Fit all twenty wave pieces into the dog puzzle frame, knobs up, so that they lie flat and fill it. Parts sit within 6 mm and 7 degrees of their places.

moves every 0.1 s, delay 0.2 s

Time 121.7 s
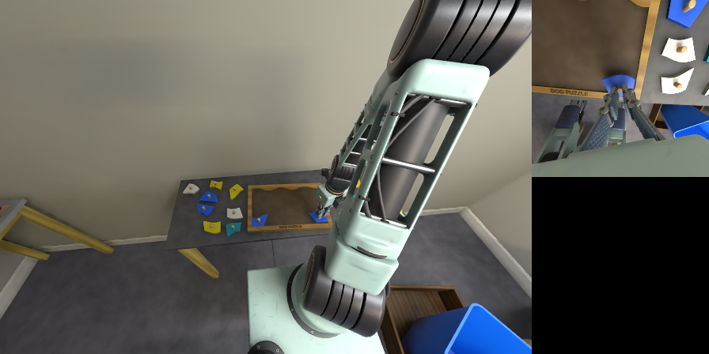C552 R554669334500600500592500539011e546516307

R503504501
R503505501
R501506500
R501506499
R501506498
R501505498
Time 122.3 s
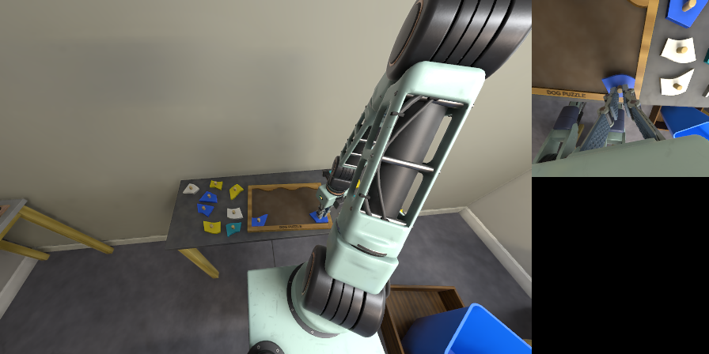C552 R555671334500600500592500539011e547518309

R501504499
R501502500
hold
R500501500
hold
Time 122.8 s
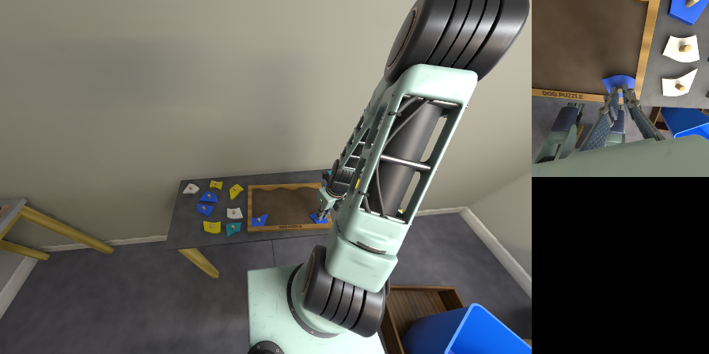C552 R556674334500600500592500539011e548520310

hold
R500501500500500500510
hold
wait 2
R500496500500500500507
R500489500
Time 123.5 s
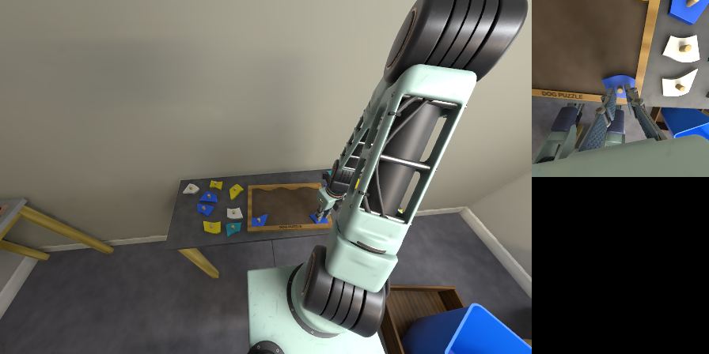C552 R556674334500600500592500539021e548520311

R496482500
R490478502
R478479505
R464483508
R454488510
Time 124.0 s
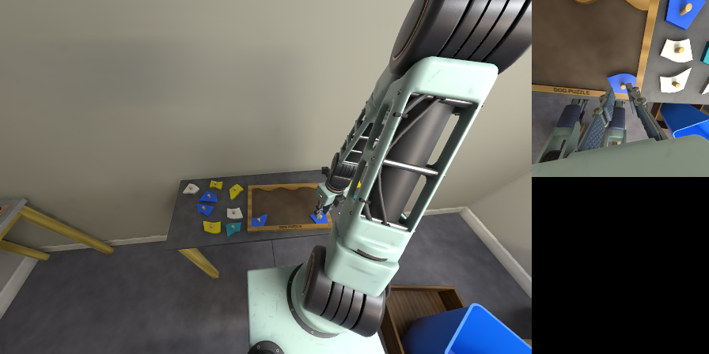C552 R553666334500600500592500539028e545515305

R450491512
R450494512
R448496512
R449497511
R449498511
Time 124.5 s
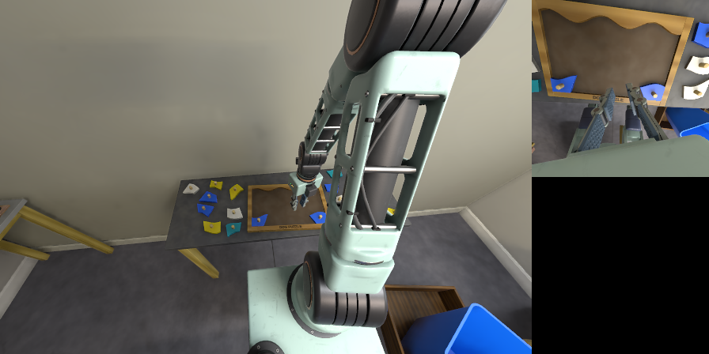C552 R527660340501600500592500539028e529511302

R450499511
R449499512
R449500512
R449500511
R449501511
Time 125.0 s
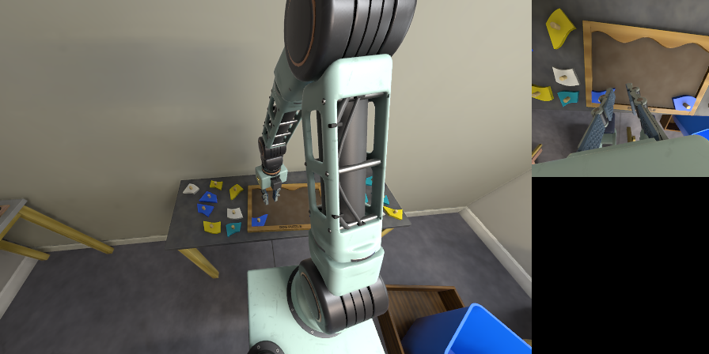C552 R499659347501600500592500539028e515514304

R449501512
R449501512
R449502511
R448503511
R448504512
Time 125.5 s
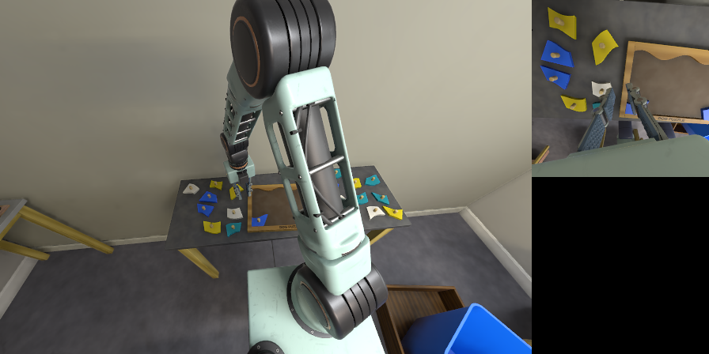C552 R474660352501600500592500539028e501519307

R449505512
R450506511
R453508511
R457511510
R466514508
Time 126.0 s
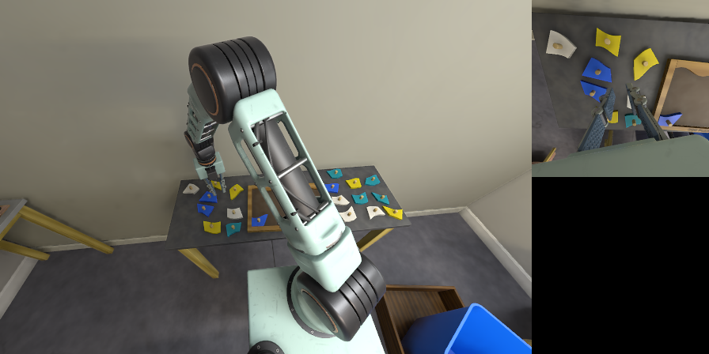C552 R443662359501600499592500539028e486530311

R479514505
R490511502
R497507501
hold
R501501500
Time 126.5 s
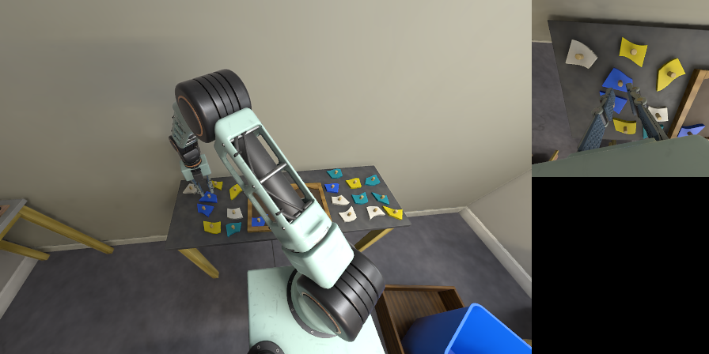C552 R430669362500600500592500539028e476541315

hold
R500500500
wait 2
R500505501
R500510501
R501513501
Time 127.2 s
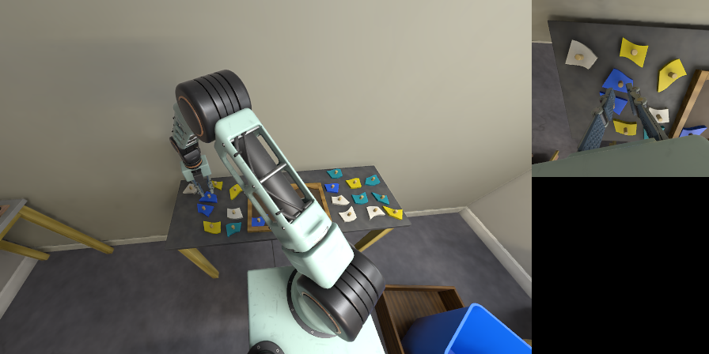C552 R430669362500600500592500539028e476542315

R501514501500500500493
R500513501
R500509500
R500504500
hold
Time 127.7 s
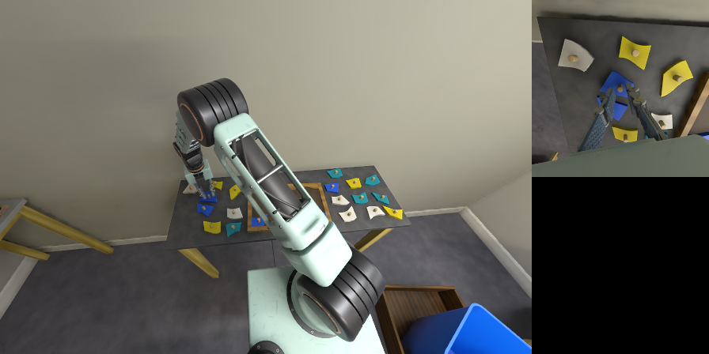C552 R430676363500600500592500539021e475546317

hold
R500500500500500500486
hold
hold
hold
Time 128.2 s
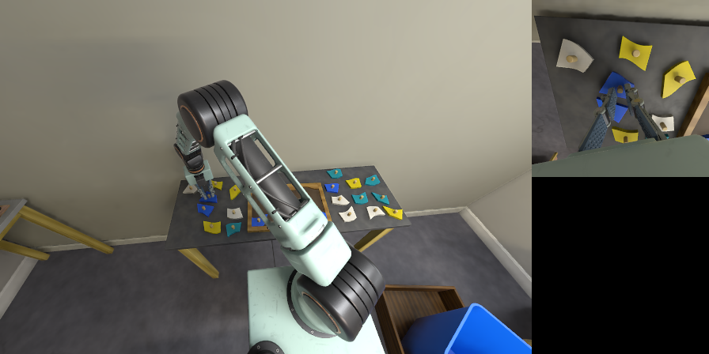C552 R430677363500600500592500539020e475546317

hold
R500500500500500500495
hold
hold
R500492500
R501484499
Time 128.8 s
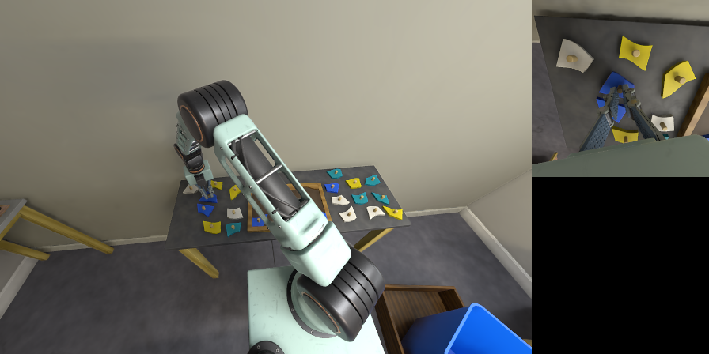C552 R430677363500600500592500539011e475546317

R508474497
R517469494
R529470489
R540478483499498499500
R547485481499497499500
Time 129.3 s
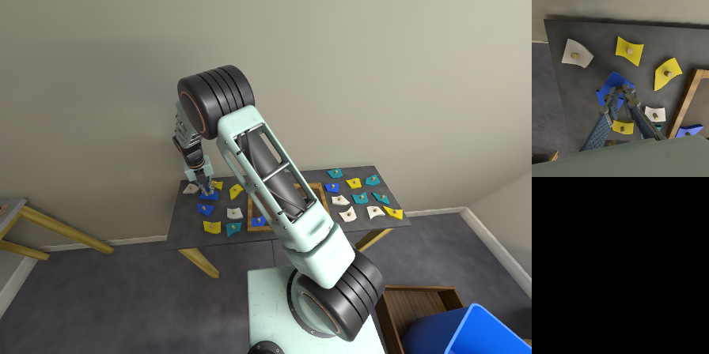C552 R434667362500600500592500539011e479538314

R549490480500497500500
R549494480500497500500
R549497480499497499500
R549499480499497499500
R550500480499497499500
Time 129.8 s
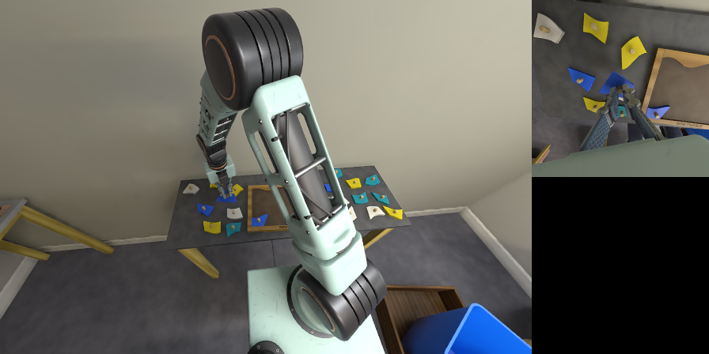C552 R459659351499600501590501543011e494522307

R549501480500496499500
R550503480500496499500
R549505480499497499500
R548507480499497499500
R542511482
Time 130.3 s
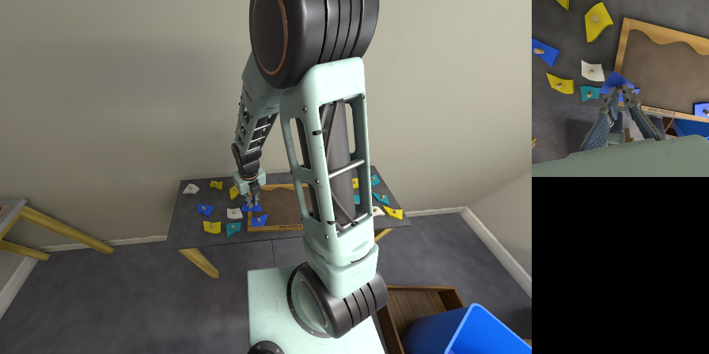C552 R486659340499600501587500549011e508514301

R535515485500499500500
R522518491
R509516497
R502511499
R500506500
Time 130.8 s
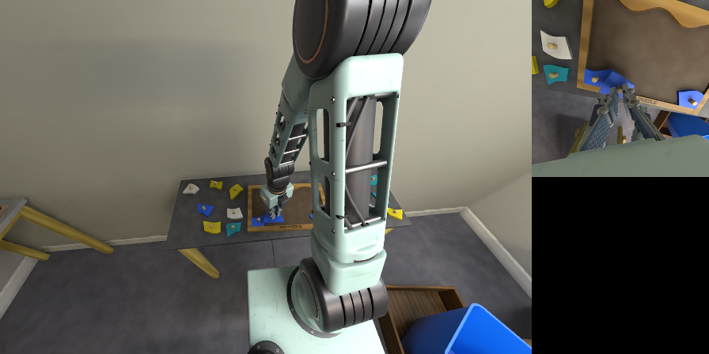C552 R506665332499600500586501552011e517513304

hold
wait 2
R500500500
hold
hold
R500502501
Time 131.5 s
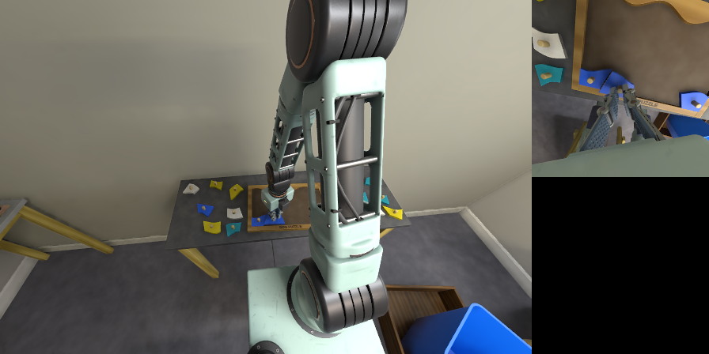C552 R507669332500600500585500552011e516516307

R500504501500499500500
R500505501
R500505501
R499506499
R499506498
R499505499
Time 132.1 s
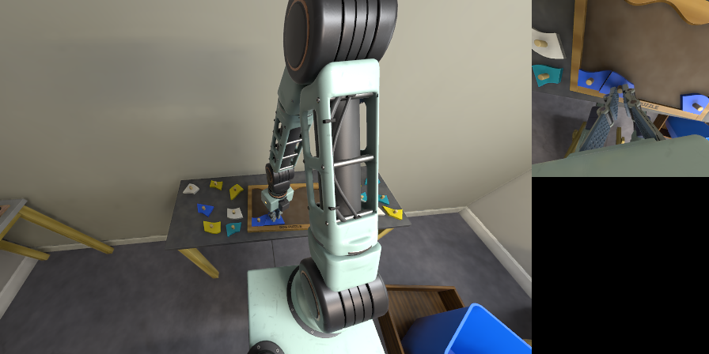C552 R507672332500600500585500553011e515517310

R499504499
hold
R500501499
hold
hold
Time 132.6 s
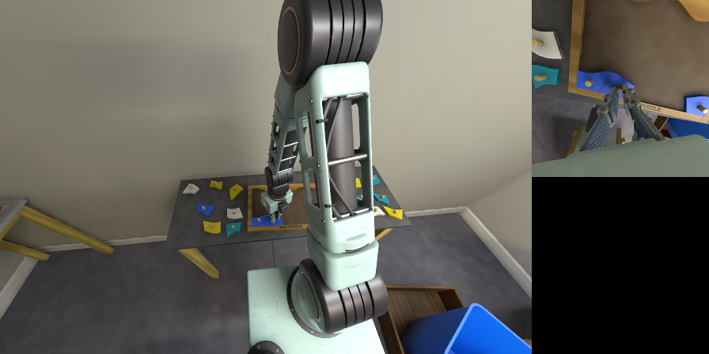C552 R506674332500600500585500553011e514519311

R500501499499500500510
hold
R500501500500500500500
hold
R500496500500500500507
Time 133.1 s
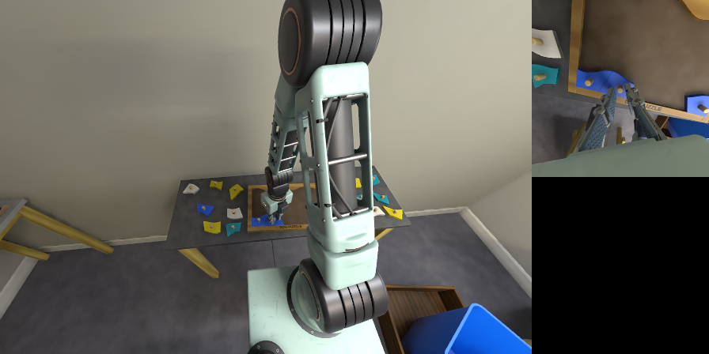C552 R506674331500600499585500552021e514519312

R500489501
R497483501
R491479502500499500500
R479480504500498500500
R465485507500496500500
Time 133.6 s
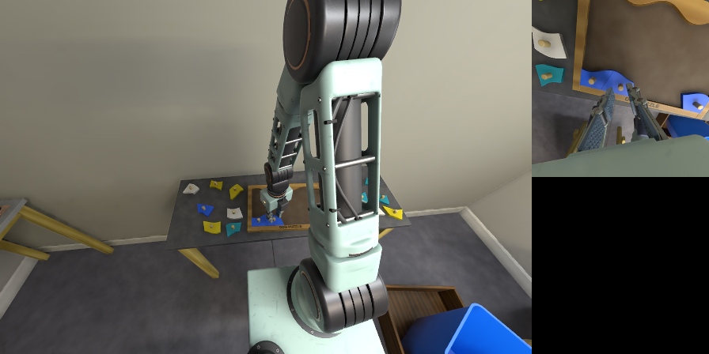C552 R506670332500600500585500552028e515516308

R455490508500495500500
R451494509500493500500
R450496509500492500500
R449498510500492500500
R450499510500492500500
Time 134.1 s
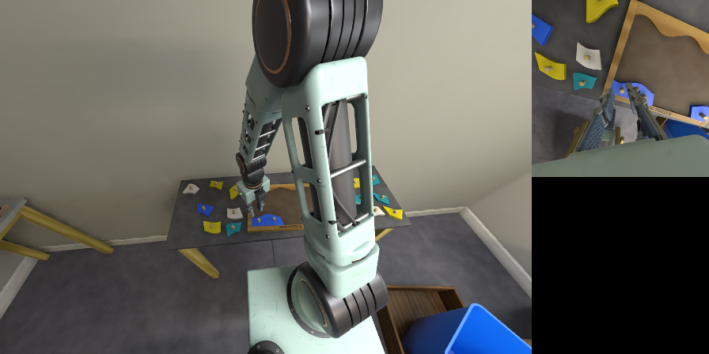C552 R484662336500600500579500561028e507514302

R449500509500491501500
R449501509500491501500
R449502510500492501500
R449503510501492501500
R450504509501491501500
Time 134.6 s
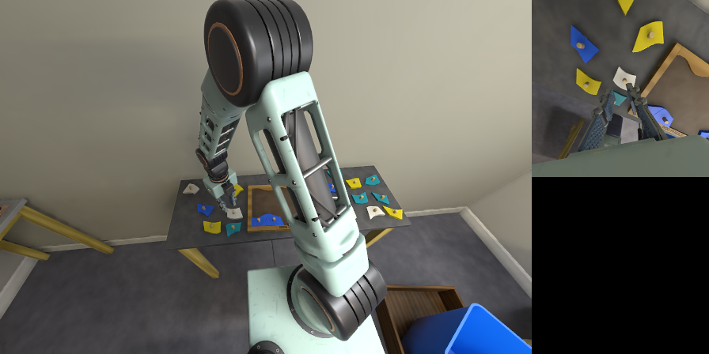C552 R459662340501600499570500571028e495520305

R452506508500491501500
R457510508500492501500
R468512506501492501500
R481511504501493501500
R491509502500495501500
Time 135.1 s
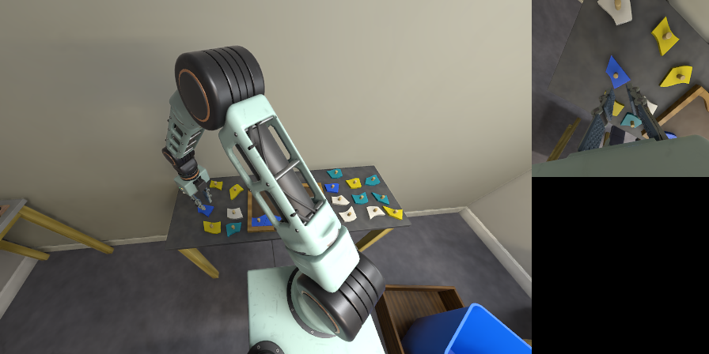C552 R431666346500600499556500583028e482532310

R497506501500497500500
R499503501
hold
R501501500
hold
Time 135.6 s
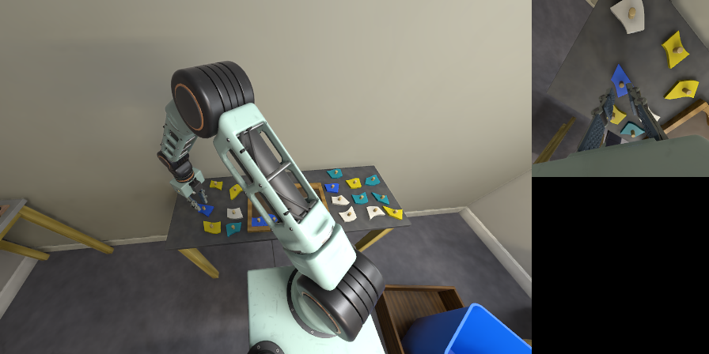C552 R427669347501600500551500586028e478537312

hold
hold
R500504500
R501509501
R501514502
R501515502500499501493
